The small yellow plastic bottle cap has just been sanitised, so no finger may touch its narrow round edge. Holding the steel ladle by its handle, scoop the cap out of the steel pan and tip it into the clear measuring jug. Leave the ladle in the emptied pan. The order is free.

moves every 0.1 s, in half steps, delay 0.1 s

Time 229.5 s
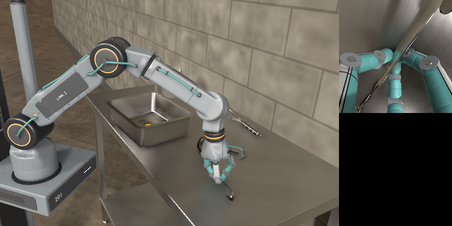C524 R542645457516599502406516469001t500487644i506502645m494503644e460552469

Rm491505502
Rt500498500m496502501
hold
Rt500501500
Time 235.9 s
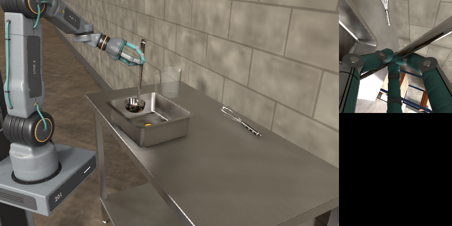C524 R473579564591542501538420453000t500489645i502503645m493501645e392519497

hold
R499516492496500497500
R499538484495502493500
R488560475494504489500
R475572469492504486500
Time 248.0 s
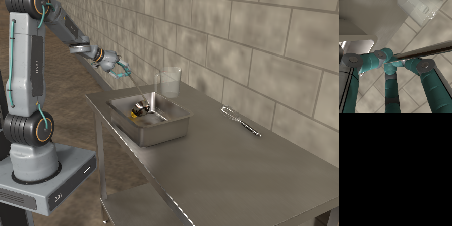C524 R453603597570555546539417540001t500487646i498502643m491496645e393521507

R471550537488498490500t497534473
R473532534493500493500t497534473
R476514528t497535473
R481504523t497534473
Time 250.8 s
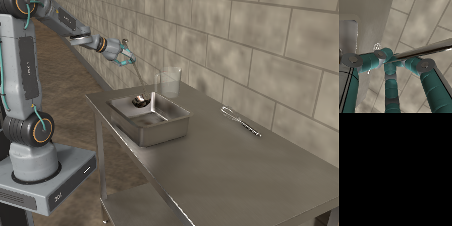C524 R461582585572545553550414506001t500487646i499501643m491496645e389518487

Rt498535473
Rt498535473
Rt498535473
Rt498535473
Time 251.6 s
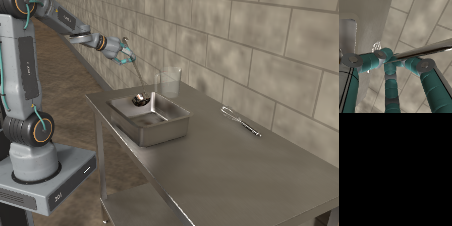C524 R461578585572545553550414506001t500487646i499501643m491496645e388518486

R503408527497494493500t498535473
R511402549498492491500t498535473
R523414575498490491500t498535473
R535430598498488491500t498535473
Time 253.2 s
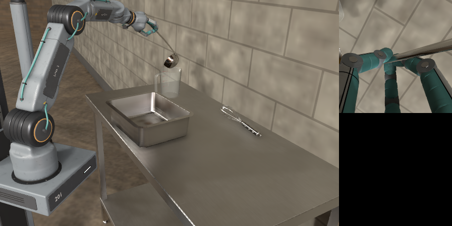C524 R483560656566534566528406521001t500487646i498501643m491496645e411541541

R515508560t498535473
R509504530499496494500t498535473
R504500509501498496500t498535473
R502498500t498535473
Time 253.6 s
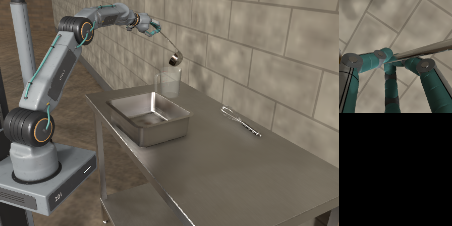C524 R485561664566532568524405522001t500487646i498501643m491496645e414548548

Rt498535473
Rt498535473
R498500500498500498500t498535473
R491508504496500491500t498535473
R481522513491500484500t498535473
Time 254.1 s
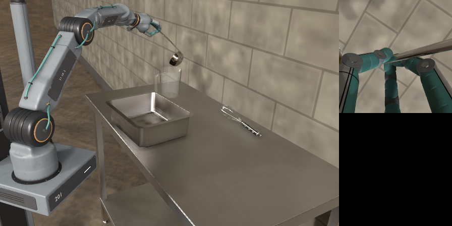C524 R485561664566532568523405522001t500487646i498501643m491496645e414548549

R469542523484500475500t498535472m533481465
R460560531480500466500t498535472
R453574536475500459500t498535472
R448582537472500454500t498535472
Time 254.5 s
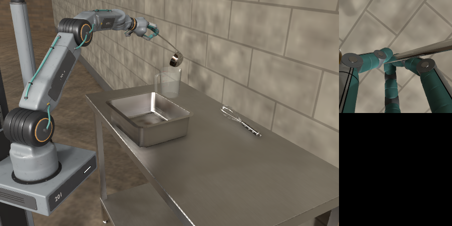C524 R480569668570528565509405531001t500487646i498501643m491496645e410552553

R446586537471500450500t498535472
R445592534469500447500t498535473
R450596529469500445500t498535473
R455598524467500445500t498535473
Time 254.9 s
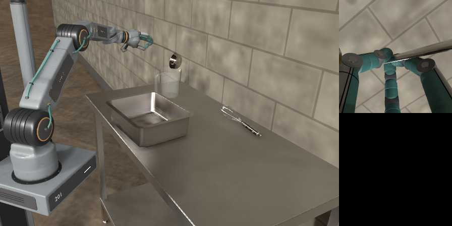C524 R472584674577519561484413546001t500487646i498501643m491495645e405560561

R462602519467500445500t498535473
R468598517469498447500t498535473
R480586510474500454500t498535473
R487564506480500466500t498535473
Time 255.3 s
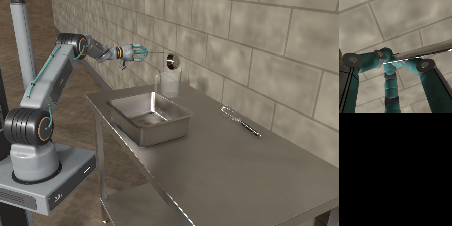C524 R466600678580506559461431560001t500487646i498501643m491495645e402570568

R494538501488500479500t498535473
Rt498535473
Rt498535473
Rt498535473
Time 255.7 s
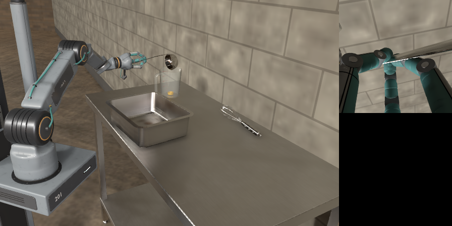C524 R465607679581500559453440565001t500487646i498501643m491495645e402574570

Rt498535473
Rt498535473
Rt498535473
R500496498t498535473
Rt498535473
R500492498500500500500t498535473
R503474496501502508500t498535473
R506452491501504518500t498535473
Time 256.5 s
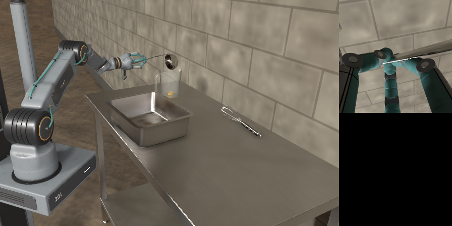C524 R465606679581501559454439565001t500487646i498501643m491495645e402574570

R510426481501506529500t498535473m533481466
R513410472499506536500t498535473
R515406462498506542500t498535473
R514410456496506544500t498535473
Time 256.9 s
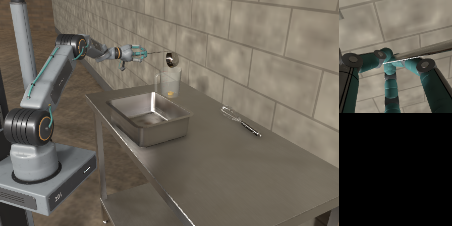C524 R466596676582514556466433566001t500487646i498501643m491495645e402567567

R513422450492506543500t498535473
R513432441490504545500t498535473
R516442426487504546500t498535473
R516448405485506550500t498535473
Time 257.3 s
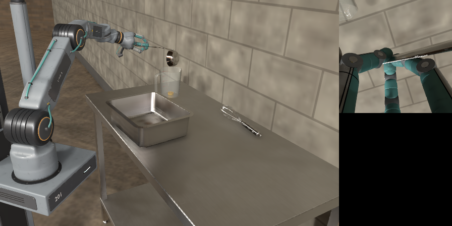C524 R469584668577536552486430570001t500487646i498501643m491495645e403556559

R516454381482506554500t498535473
R516460361480508555500t498535473
R514468346478506555500t498535473
R514474338478506555500t498535473
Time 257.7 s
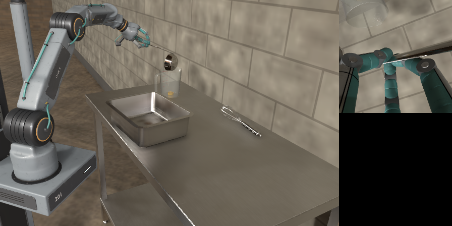C524 R472577645563565544511437577001t500487646i498501643m491495645e407541543

R511482333478506553500t498535473
R511486333478506551500t498535473
R509494333479504549500t498535473
R509500333479502549500t498535473i494478489
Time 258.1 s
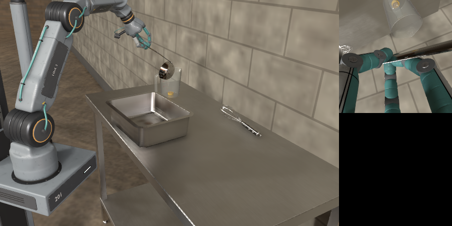C524 R473575622545582535528450582001t500487646i498501643m491496645e410534531

R507508332477502547500t498535473
R504520336475502546500t498535473
R500544345471502546500t498535472
R500570360467500545500t498535472
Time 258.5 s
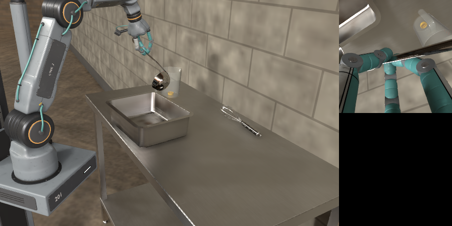C524 R474577595522594525539468587001t500487646i498501643m491496645e413528518

R500602380466500540500t498535472
R502624403469500535500t498535472
R502636425472502529500t498535472
R500632447475500524500t498535472i494478488
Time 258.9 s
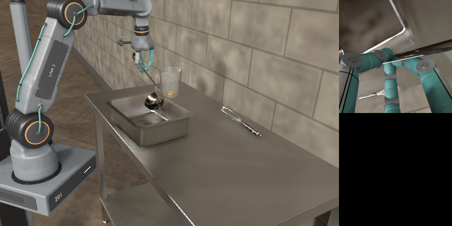C524 R473597575498600507543495590001t500487646i498501643m491496645e419529515

R498622469478498518500t498535472
R494610487479496512500t498535472
R492598501479494506500t498535472
R490584508477496502500t498535472
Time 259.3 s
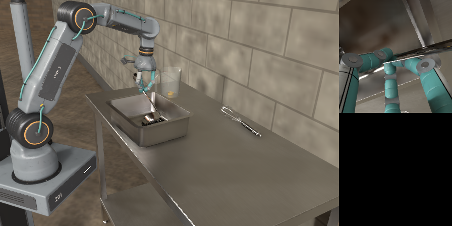C524 R473616571490599495541509591001t500487646i498501643m491496645e425534521

R490566510480496498500t498535472
R492546509486498497500t498535472
R495524505t498535472
R496510501496500497500t498535472
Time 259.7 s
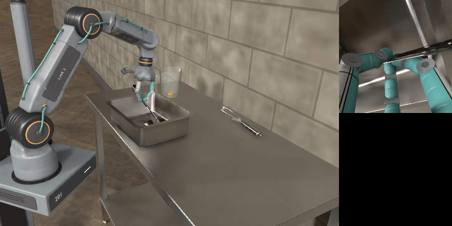C524 R472625573490599486540516590001t500487646i499501643m491496645e427537526

Rt498535472
Rt498535472
R500496498498500500500t498535472
Rt498535472
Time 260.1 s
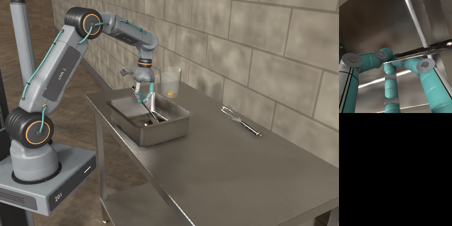C524 R471626573491599486540517590001t500487646i499501643m491496645e427538527

Rt498535472
Rt498535472
R498498498500500500500t498532476i492482490m531483470
Rt499516491i496494496m515490488
Rt500499500i501500500m499500500
Rt500497500i502500500m498501500
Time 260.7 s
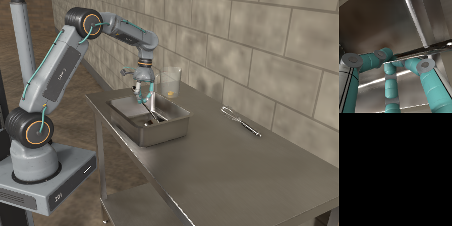C524 R471626573491599485540517590002t500486646i499503644m490496645e427538527

Rt500496500i504501500m497502500
Rt500488499i518508501m489510500
Rt500481499i522510502m485512500
Rt500486500i521509502m489513501
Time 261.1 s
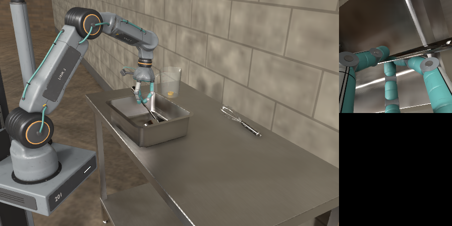C524 R471626573491598485540517590019t500476646i508507644m483502645e427538527

Rt500498501i512505502m494510501
Rt500504501
hold
Rt500502500
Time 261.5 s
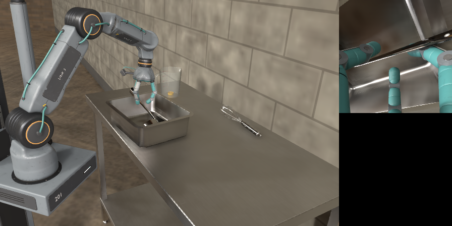C524 R471626573491598485540517590042t500470647i524514646m475513646e427538527

hold
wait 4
R500494498
R500486498
R502468500
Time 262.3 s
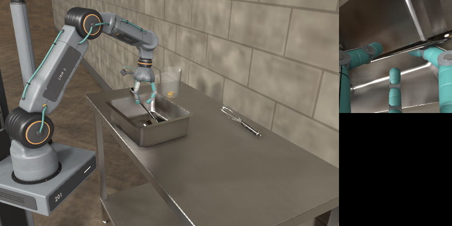C524 R471626573491598485540517590041t500471647i524514647m475514646e427538527

R504452503
R505428505
R507406507
R506384509
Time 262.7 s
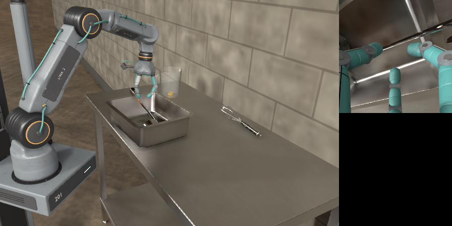C524 R472617574491598485540517590041t500471647i524514647m475514646e426537526

R506372509
R506372509
R506380509
R505406507
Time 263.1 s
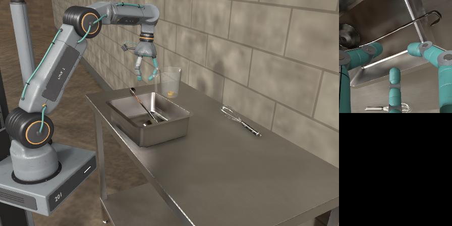C524 R473595576491599485540517590041t500471647i524514647m475514646e426537526

R503434505
R502462502
R500480500
hold
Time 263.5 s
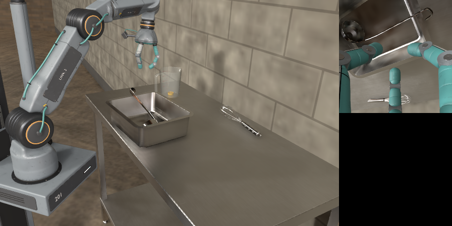C524 R474587577491599485540517590041t500471647i524514647m475514646e428539528

hold
hold
hold
hold
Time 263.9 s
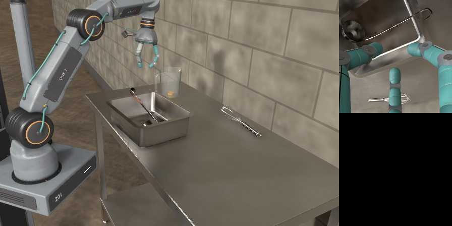C524 R474586577491598485540517590041t500471647i524514647m475514646e428539528

hold
hold
hold
hold
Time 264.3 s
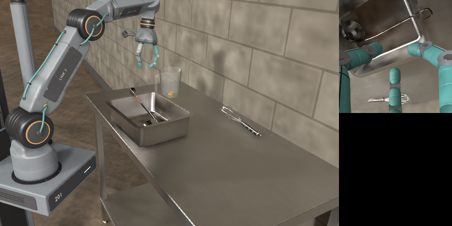C524 R474586577491598485540517590041t500471647i524514647m475514646e428539528

done
